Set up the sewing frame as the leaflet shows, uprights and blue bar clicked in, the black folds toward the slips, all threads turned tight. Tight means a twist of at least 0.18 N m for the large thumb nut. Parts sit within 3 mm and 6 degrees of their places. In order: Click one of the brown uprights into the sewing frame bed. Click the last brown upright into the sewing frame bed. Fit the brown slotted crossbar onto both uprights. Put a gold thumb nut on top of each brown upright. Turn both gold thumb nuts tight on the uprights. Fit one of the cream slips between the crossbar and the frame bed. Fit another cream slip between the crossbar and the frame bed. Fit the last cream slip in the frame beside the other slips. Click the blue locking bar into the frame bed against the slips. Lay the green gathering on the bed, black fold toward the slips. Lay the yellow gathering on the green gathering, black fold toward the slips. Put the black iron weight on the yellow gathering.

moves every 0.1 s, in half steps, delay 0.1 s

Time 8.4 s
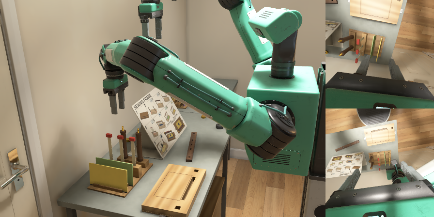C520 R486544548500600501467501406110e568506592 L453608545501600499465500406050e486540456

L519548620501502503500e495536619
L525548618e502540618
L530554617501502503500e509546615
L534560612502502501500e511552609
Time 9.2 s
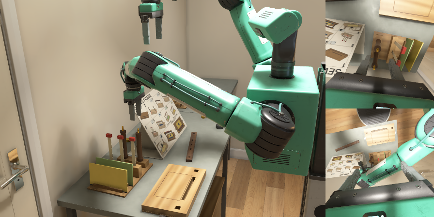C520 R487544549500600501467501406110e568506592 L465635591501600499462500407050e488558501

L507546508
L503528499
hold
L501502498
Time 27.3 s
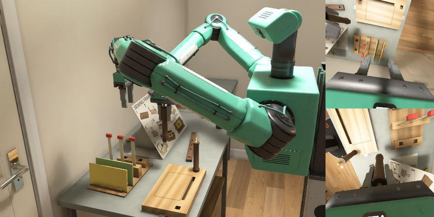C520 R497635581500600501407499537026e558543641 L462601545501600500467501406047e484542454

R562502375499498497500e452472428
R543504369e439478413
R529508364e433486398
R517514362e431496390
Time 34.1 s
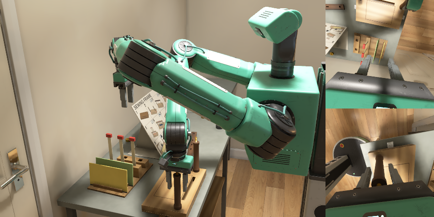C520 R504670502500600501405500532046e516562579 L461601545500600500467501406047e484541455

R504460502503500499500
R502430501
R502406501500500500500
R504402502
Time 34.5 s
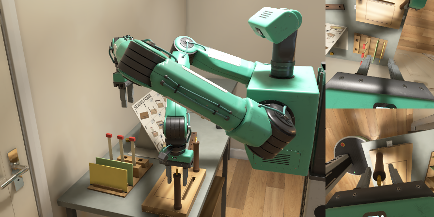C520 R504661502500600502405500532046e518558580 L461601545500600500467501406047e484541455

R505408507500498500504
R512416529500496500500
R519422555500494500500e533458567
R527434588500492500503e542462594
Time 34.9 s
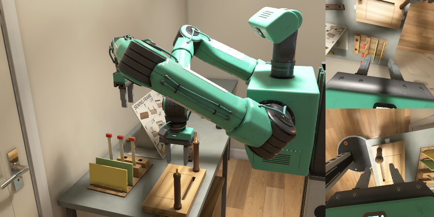C520 R505641505500600502405500531050e523548588 L461601545500600500467501406047e484541455

R533452616500492500500e551474616
R532472629498494499500e556488628
R532488634498494499500
R530504635500494500500
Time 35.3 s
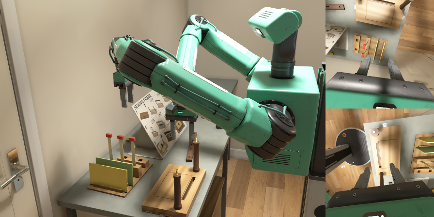C520 R511631528500600501403500526053e535541611 L462601545500600500467501406047e484541455

R526516633e570524617
R524526632501496498500e576530611
R525532630501494498500
R522542628
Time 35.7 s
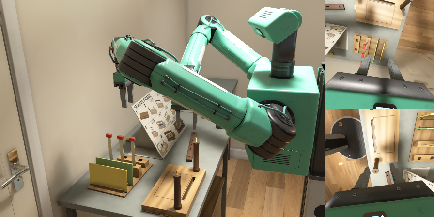C520 R517633557500600500403500523053e551545637 L462601545500600500467500406047e484542454

R518550626502498501500e583554588
R517556624500496500500e588556579
R514560617e584560568
R511568614502498501500e579574561
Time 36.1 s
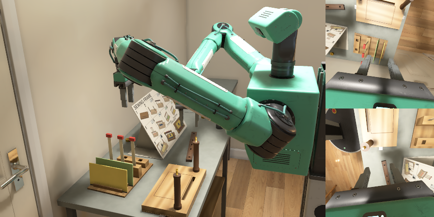C520 R521644585500600500402500520053e571557658 L462601546500600500467500406047e484541454

R510576611502498501500e579588556
R509584606502496501500e573598546
R509592601e562586532
R507596587e545570521
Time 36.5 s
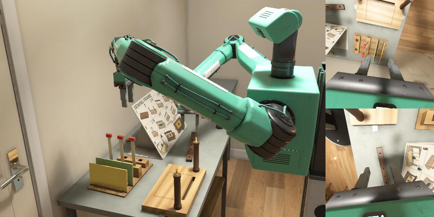C520 R524660609500600500401500517053e589575670 L462601546500600500467500406047e484542454

R505596570500498500500e529564513
R502586544e506546505
R501574525
R500550509
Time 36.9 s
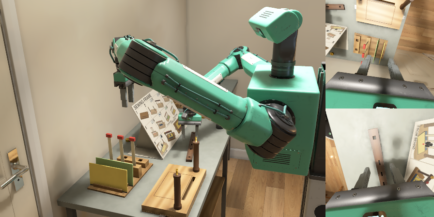C520 R526683626501600499401501516053e596590673 L462601546500600500467500406047e484541454

R500530500
R501512498
R502502496
R502498496
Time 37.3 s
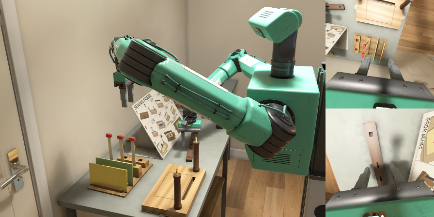C520 R525689627501600500401501516053e595591673 L462601546500600500467500406047e484541454

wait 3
R500498496
R499496493
hold
hold
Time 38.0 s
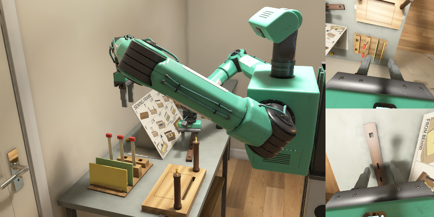C520 R525689626501600500401501516053e594591673 L462601546500600500467500406047e484541455

hold
R506510492502500501500
R509522487502500501487
R506530488
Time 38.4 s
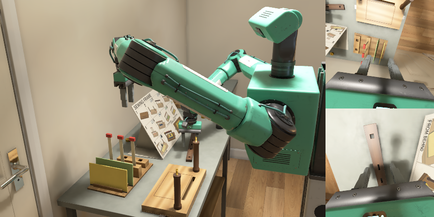C520 R526691625500600500401500516053e594592673 L462601546500600500467500406047e484541455

R503530495
R501520498e496522498 Le497504505
R501508498e506524501
Re502510501
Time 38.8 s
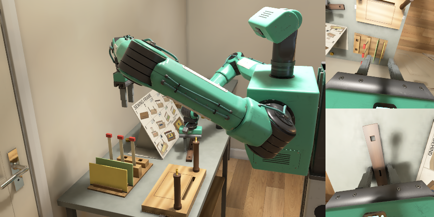C520 R526696624500600500401500516040e592595673 L462601546500600500467500406047e484542455

hold
hold
R501496498500500500460
hold
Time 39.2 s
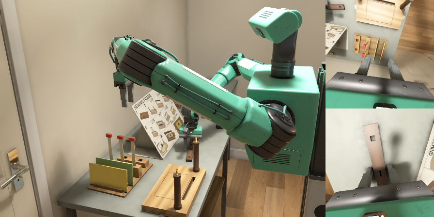C520 R526696624500600500401500516040e593597673 L462601546500600500467500406047e484542454

hold
hold
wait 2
R502480496
R501458494
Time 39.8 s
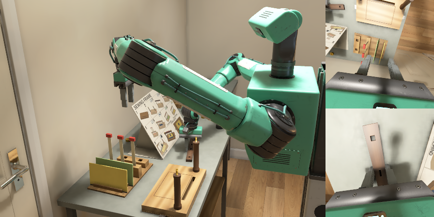C520 R526696624500600500401500516030e593597673 L462601546500600500467500406047e484542455

R498422481502502501500
R498392465
R496380446500502500500e487458495
R494382429e466450492
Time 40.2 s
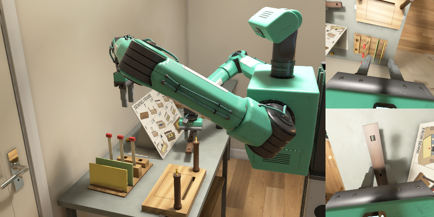C520 R526681620500600501401499517030e595592673 L462601546500600500467500406047e484542454

R491390417501504498500
R489396407501504498500
R491404399501504498500
R491410392500504500500e413444460
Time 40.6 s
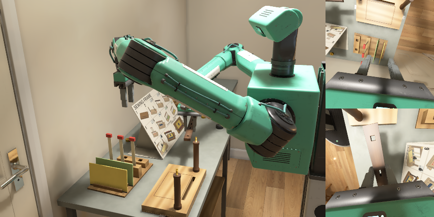C520 R523657603500600501402500520030e585581670 L462601546500600500467500406047e484541455

R491418387500504500500e406440447
R491426383498504499500e404440437
R491434378498504499500e402444427
R493442373500504500500e401448413
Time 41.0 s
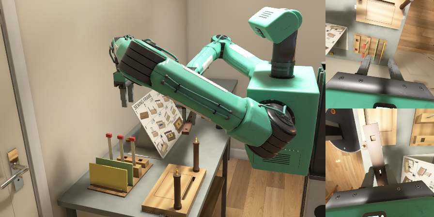C520 R520637576500600500403500523030e560565655 L462601546500600500467500406047e484541455

R493452368500504500500e402452402
R495464365500506500500e406458393
R497482361498506499500e411470384
R498500364498506499500e419482382
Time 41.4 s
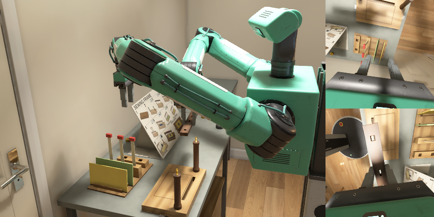C520 R519628551500600501404500527030e544557638 L462601546500600500467500406047e484541455

R501524377
R503546389499504502500
R503562425499506502500
R502564461
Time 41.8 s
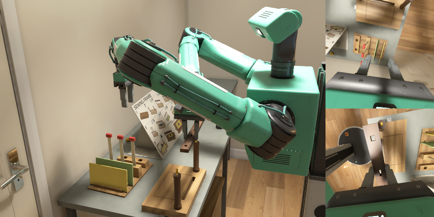C520 R519633523501600501405500530030e527555613 L461601545500600500467500406047e484542455

R502550487
R501532498
R502516501
hold
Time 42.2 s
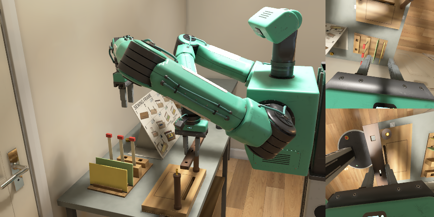C520 R519644518500600500405500532030e522561606 L461601545500600500467500406047e484542455

hold
hold
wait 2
R503498504
hold
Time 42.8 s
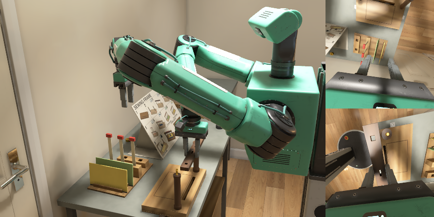C520 R519645518500600500405500532030e522561606 L461601545500600500467500406047e484542454

R503498504
hold
hold
hold
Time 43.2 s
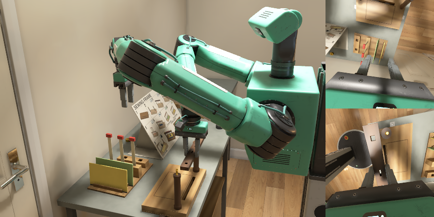C520 R519645518500600500405500532030e522561607 L461601545500600500467500406047e484542454

R485502503500502500500
R470506507
R465506507
R470506505
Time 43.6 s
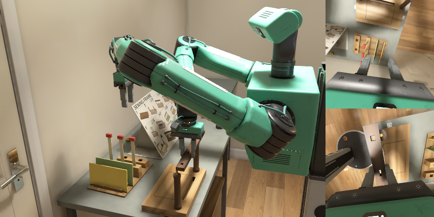C520 R514646519501600500405501533030e522562608 L462601545500600500467500406047e484542454

R485508503501502503500e499502502
R497508501e499500497
R502510501e498504499
R502510501
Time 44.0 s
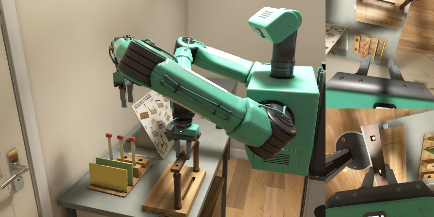C520 R511648520500600501406499533030e522564607 L462601545500600500467500406047e484542454

R502506501
hold
R503498499
hold
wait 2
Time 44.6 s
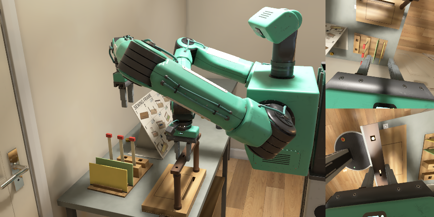C520 R511649520500600501406499533030e521564607 L462601545500600500467500406047e484542454

R502508501
R502516501
R502518501
R502514501
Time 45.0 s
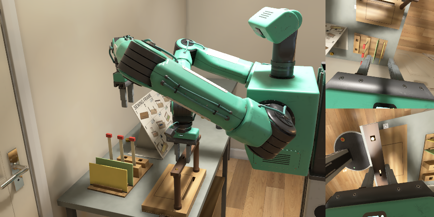C520 R511652520500600501406499533030e521566607 L461601545500600500467500406047e484542454

R504508502
R504504502
hold
hold
